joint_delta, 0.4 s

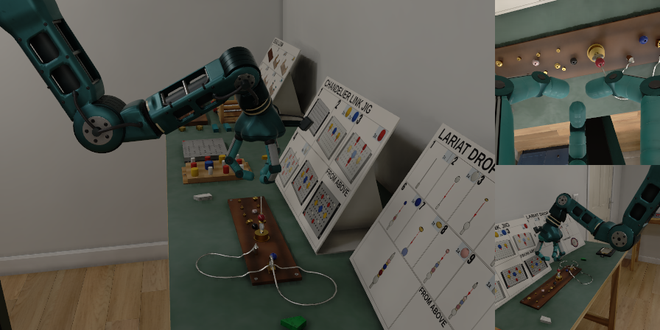R joints 8 19 99 31 -93 133, 509 -4 121, -2 -2 -100, -67 -75 3, 20, tips 0 -19 136, 16 9 136, -16 9 137. Torso joints 792. Camera 344 -913 505, 14 92 -35, 99 -16 -2

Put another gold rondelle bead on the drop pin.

R363492427438643587501t500500500i500500500m500500500
